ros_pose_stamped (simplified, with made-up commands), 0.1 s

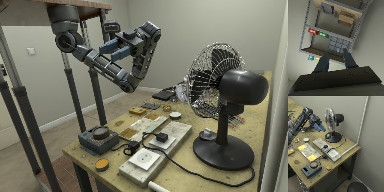R 792 -139 1140, -9 -97 -24, 89 4 -46, 45. Camera 1217 -489 1165, -61 73 -32, 78 61 -10
pose: {position: {x: 0.7920, y: -0.1392, z: 1.1403}, orientation: {x: 0.433, y: 0.659, z: -0.543, w: 0.290}}
gripper: {position: 0.0453}

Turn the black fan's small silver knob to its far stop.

pose: {position: {x: 0.8016, y: -0.1063, z: 1.1112}, orientation: {x: 0.446, y: 0.632, z: -0.485, w: 0.408}}
